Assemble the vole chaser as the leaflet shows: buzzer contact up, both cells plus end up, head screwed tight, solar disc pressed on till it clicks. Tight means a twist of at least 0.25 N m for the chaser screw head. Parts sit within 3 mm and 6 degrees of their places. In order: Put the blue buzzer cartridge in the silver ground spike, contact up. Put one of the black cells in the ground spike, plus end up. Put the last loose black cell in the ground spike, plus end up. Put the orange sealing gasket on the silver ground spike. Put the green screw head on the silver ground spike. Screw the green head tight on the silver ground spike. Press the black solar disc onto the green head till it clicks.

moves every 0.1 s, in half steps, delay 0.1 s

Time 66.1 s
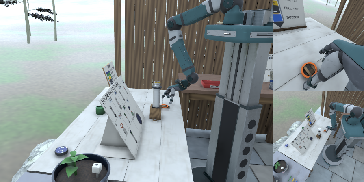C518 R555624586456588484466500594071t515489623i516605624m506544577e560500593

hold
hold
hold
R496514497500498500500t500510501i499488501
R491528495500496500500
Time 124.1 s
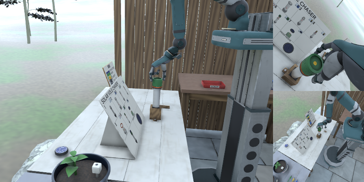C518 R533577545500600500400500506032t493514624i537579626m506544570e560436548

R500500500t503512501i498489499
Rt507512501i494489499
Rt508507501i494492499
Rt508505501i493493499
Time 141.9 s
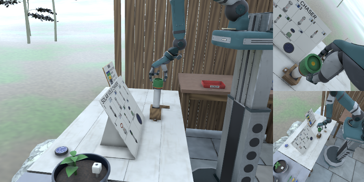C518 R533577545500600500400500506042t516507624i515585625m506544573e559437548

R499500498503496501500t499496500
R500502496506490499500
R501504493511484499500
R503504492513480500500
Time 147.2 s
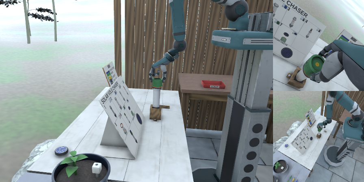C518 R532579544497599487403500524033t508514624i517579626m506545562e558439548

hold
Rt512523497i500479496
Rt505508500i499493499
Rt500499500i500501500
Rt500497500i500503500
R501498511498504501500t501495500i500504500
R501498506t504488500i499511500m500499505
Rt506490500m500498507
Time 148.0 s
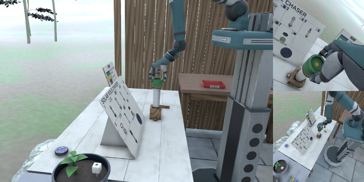C518 R532578546496599486403500526040t508510624i517583626m506545562e558439549

Rt505495500i498505500m500498508
Rt504500500m500500506
Rm500500505
R499496503
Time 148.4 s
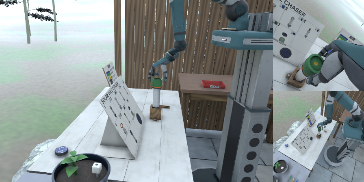C518 R532578546496599486403500526050t514502624i515591626m506543571e558439549

R498480501m500500502
R496460497
R486442489500498500500
R470430479499494498500
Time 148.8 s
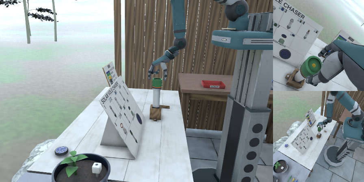C518 R531572545496599486403500526049t515503624i515590626m506543574e563431548

R457434461497492499500
R447444443497488499500
R448464427497486499500
R453480414496484500500
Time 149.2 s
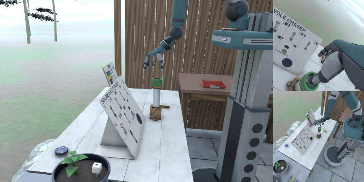C518 R522559536498599485402501519049t515503624i515590626m506543574e571421542

R458492407496484500500
R462498405496484500500
R467500403496484500500
R472500403496484500500
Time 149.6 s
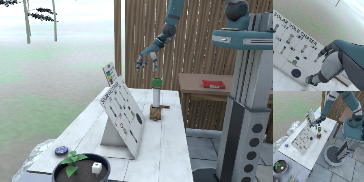C518 R513558517500598482400502507049t515503624i515590626m506543574e570423532

R473498406496486500500
R478498415496488500500
R484498434497490499500
R489498454
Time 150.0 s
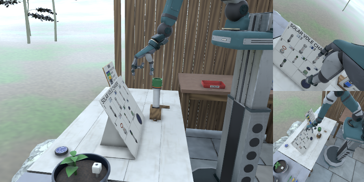C518 R507558498503598480400502497049t515503624i515590626m506543574e570426524

R496500478498498501500
R500500491
hold
hold
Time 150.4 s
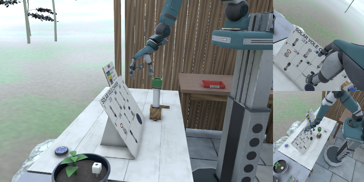C518 R506557494503598479400502495049t515503624i515590626m506543574e569427522

hold
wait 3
R500502500
hold
R500500500
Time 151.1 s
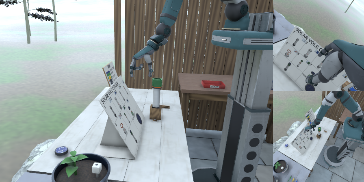C518 R506558494503598479400502495049t515503624i515590626m506543574e569427522

hold
B503500500
B511500499
B523500500
B535500503
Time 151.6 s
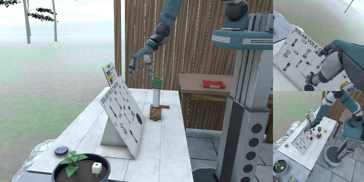C518 R503557496502598479400502497049t515503624i515590626m506543574e564427523

B546501506
B554501505
B561501502
B564501500
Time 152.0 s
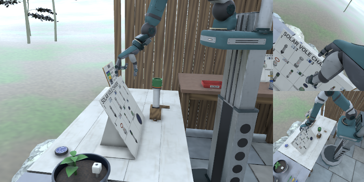C518 R482557496502598479400502497049t515503624i515590626m506543574e542427523

B565502500
B564502499
B560502497
B554501495
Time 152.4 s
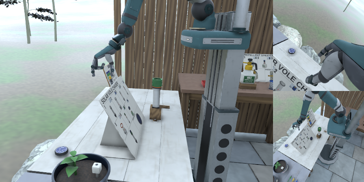C518 R453558495503598479400502498049t515503624i515590626m506543574e514427521

B545501495
B534501496
B523502497
B511502497
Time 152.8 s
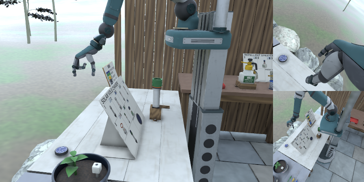C518 R435558495503598479400502499049t515503624i515590626m506543574e498427521

hold
hold
hold
hold
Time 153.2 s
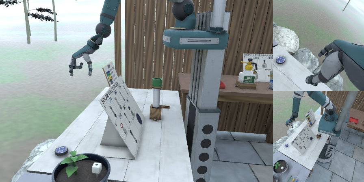C518 R434557496502598479400502499049t515503624i515590626m506543574e498427522

hold
hold
hold
R497516488500498500500 B500500500
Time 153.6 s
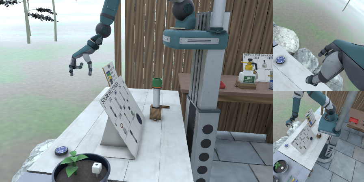C518 R434558496502598479400502499049t515503624i515590626m506543574e498427522

R490536474500496500500
R484556457500492500500
R479568446500492500500
R479576441499490498500
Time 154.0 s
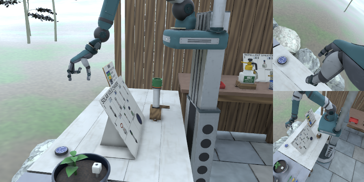C518 R431567489503598479400502495049t515503624i515590626m506543574e492437516

R480580439499490498500
R479582437500490500500
R477582438500490500500
R477580438500492500500
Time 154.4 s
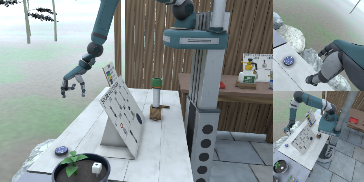C518 R426584476506598480401504488049t515503624i515590626m506543574e486456508

R479580437500492500500
R477582438500492500500
R477580438498492501500
R478578440498494501500
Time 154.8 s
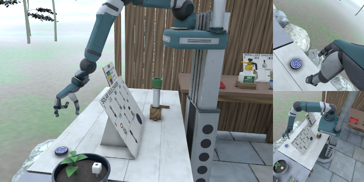C518 R421602463509598481402505482049t515503624i515590626m506543574e485477501

R481570445498494501500
R485554459500494500500
R491536471
R495518485
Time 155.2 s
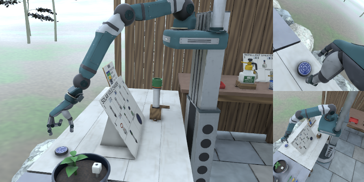C518 R418615452511598482403506477049t515503624i515590626m506543574e488495499

hold
hold
hold
R499504503
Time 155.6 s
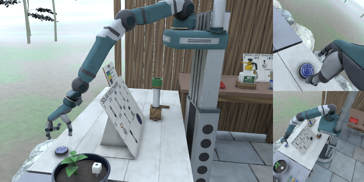C518 R418617451510598481403506477049t515503624i515590626m506543574e488497499

R501518502e500516500
R500532500e500530500
R500534500e500534500
R500526500e500526500
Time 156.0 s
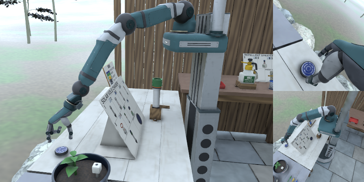C518 R418622451510598481403506477049t515503624i515590626m506543574e488502499

R500512500
hold
hold
hold
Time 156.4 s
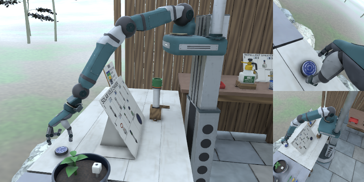C518 R417624451510598481403506477049t515503624i515590626m506543574e488504499

hold
R502514499t500499500i500501499
R502528499
R503536496i500501500
R502536495
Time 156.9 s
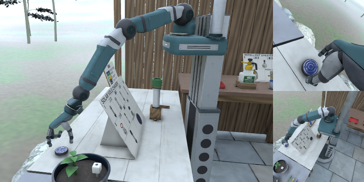C518 R418628451510598481403506477050t515502624i515591625m506543574e490510499

R503530496501498502500
R504522498
R502512499
hold
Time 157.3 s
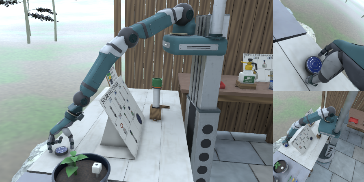C518 R418634450510598482403506476050t515502624i515591626m506543574e492517500

hold
R500500500t500507500i500495500
Rt500513500i500489500
Rt500513500i500489500
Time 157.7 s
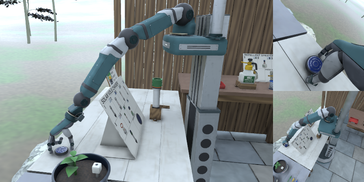C518 R418634450510598481403505476042t515508624i515587626m506543574e492517500

Rt500512500i500489500
Rt500499500i500499500
Rt501505500i501493500m500500499
Rt501512499i502486499m500500497
Rt501518498i502482498
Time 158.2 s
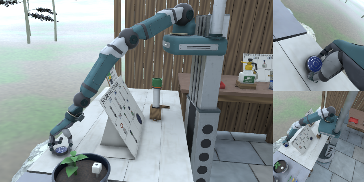C518 R418634450510598481403505476034t515513624i515580626m506543573e492517500

Rm500500497
Rt501520497i501481497m500500497
Rt501520497m500500497
Rm500500497
Rm500500497
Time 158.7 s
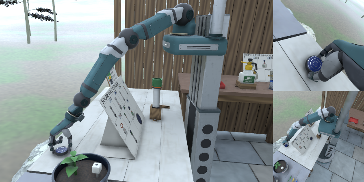C518 R418634450510598481403505476033t515514624i515580626m506543568e492517500

R500496500
R500480504m500500497
R502460510500502500500
R508440531500504500500
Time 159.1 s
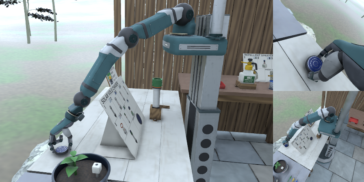C518 R418631450510598481403505476033t515514624i515580626m506544565e490510499

R516430552500508500500m500501498
R521424568500510500500
R523426573501510497500
R523428577501510497500
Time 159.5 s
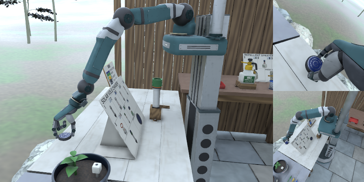C518 R422616462508598480402504482034t515514624i515580626m506544563e485485502

R523430577502510499500
R522430578502512499500
R522430578501512497500
R522430580501512497500
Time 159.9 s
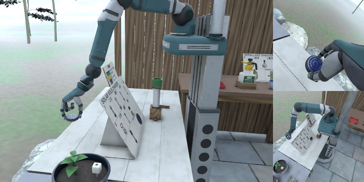C518 R427601478507598479401505490034t515514624i515580626m506545563e484466510

R522430580502514499500
R522430580500514500500
R522430580500514500500
R522432580501514497500
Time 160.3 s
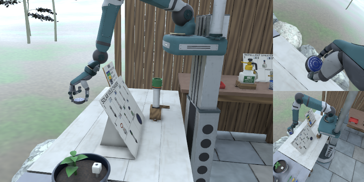C518 R432586495504598479400504500034t515514624i515580626m506545563e488449520

R522430580501514497500
R522430580501516497500
R522430580500516500500
R522430580500516500500
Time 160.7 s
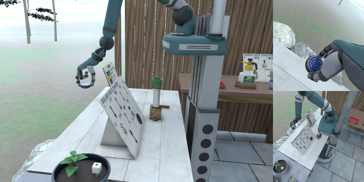C518 R437570512502598478401505511034t515514624i515580626m506545563e496434530

R522430580501518497500
R521430583501518497500
R521430583502518499500
R522434578500518500500
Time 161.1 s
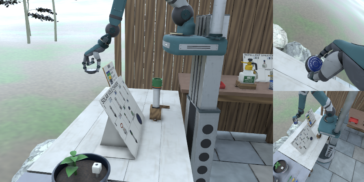C518 R442555528500598478403505524034t515514624i515580626m506545563e508421539

R519438573500518500500
R514452558502514499500
R508468540501508497500
R504484522
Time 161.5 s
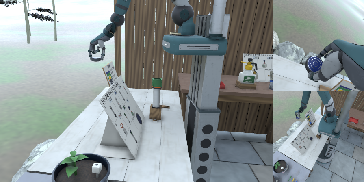C518 R446544541497598478406505534034t515514624i515580626m506545563e518414544

hold
R499500503500500500500
R499500503
hold
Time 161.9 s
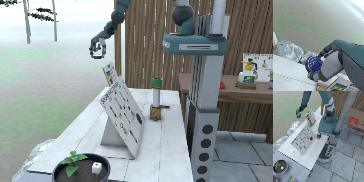C518 R446543543498598479407505536034t515514624i515580626m506545563e519414544

B494500500
B484500500
B472500500
B461500501
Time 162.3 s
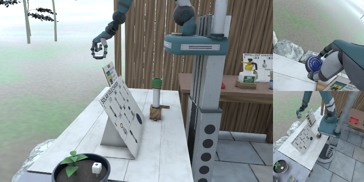C518 R452543544498598479407506536034t515514624i515580626m506545563e525414544

B451500501
B444500501
B439500501
B436500501
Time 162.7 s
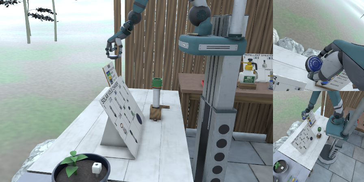C518 R476543544498598479407505536034t515514624i515580626m506545563e549414545

B434500500
B435500500
B439500500
B444500500
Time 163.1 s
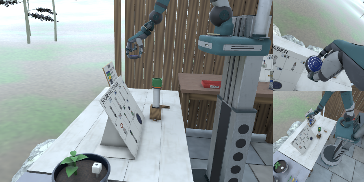C518 R504542545497598479407505536034t515514624i515580626m506545563e576414546

B451500500
B460500500
B472500499
B483500499
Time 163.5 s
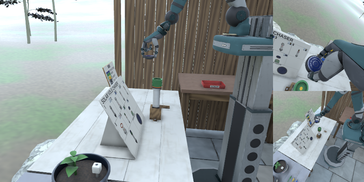C518 R522542546497598479407505536034t515514624i515580626m506545563e594414547

hold
hold
hold
hold
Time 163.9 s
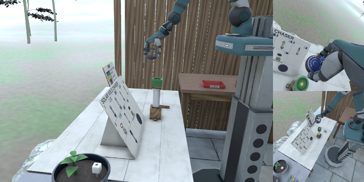C518 R523543546498598479407505536034t515514624i515580626m506545563e595414547

hold
R511518499
R520542500
R533564500
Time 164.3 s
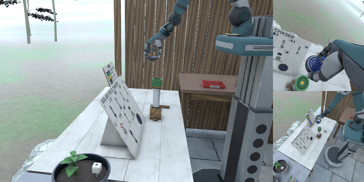C518 R525547546498598479407505536034t515514624i515580626m506545563e593415547

R541578503500502500500
R540578501
R531566501
R520548500
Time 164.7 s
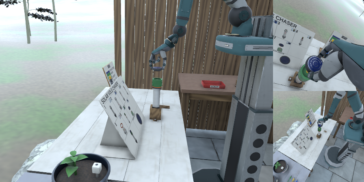C518 R533563546497598479407506537034t515514624i515580626m506545563e581424548

R509532500
R502520499
R500510500
R500504500
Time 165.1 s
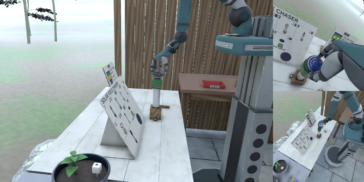C518 R534568546497598479407505536034t515514624i515580626m506545563e577428549

hold
hold
R496506500499502503500t500523496i503477496
R491512500t500527494i503474494
R493516499499502503500i503473494
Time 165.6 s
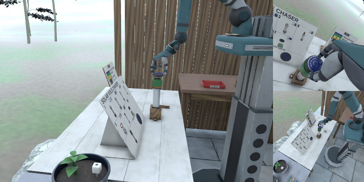C518 R533569546496598478407505537033t515514624i516580626m506545563e575430549

R496514500t502527494
R498514501
R500512500
R500512500
